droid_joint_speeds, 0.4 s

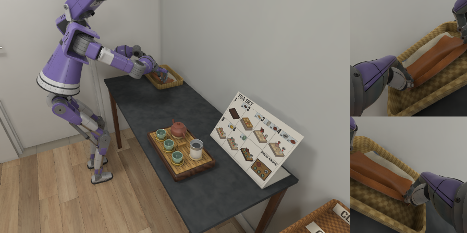R joints 84 19 -83 79 21 -64 73, 608 -22 805, 8 0 -100, 100 0 8, 0, tips 15 44 125, 22 52 126, 3 49 125, -13 47 121. L joints 52 25 -30 89 14 -64 30, 599 179 803, 8 0 -100, -100 0 -8, 0, tips 16 -41 125, 22 -51 126, 3 -46 123, -12 -47 122. Torso joints 441. Base. Camera -65 -1518 1636, 38 72 -59, 89 -45 3

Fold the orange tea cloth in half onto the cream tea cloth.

[0.03, 0.01, 0.02, 0.02, -0.01, -0.01, -0.01, 1.00, 0.000, 0.000, 0.000, 0.000, 0.000, 0.000, 0.000, 0.000, 0.000, 0.000, 0.000, 0.000, 0.04, 0.00, 0.01, 0.02, -0.01, -0.01, -0.01, 1.00, 0.000, 0.000, 0.000, 0.000, 0.000, 0.000, 0.000, 0.000, 0.000, 0.000, 0.000, 0.000, 0.000, 0.000, 0.000, 0.000]
